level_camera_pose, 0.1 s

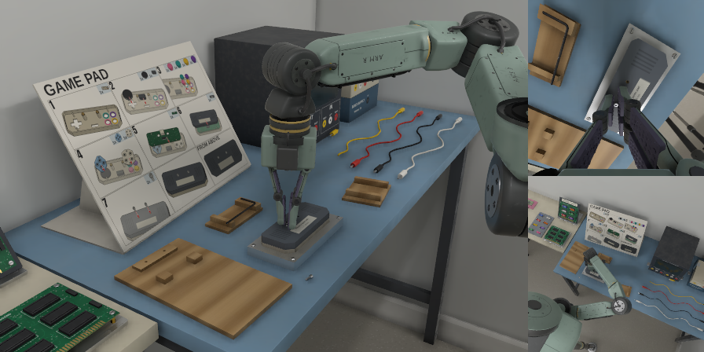R 41 435 819, 0 100 0, 99 0 -11, 5. Base. Camera 487, 0 41 91, 100 0 0
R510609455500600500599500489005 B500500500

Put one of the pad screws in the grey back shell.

R511609454500600500580500440000
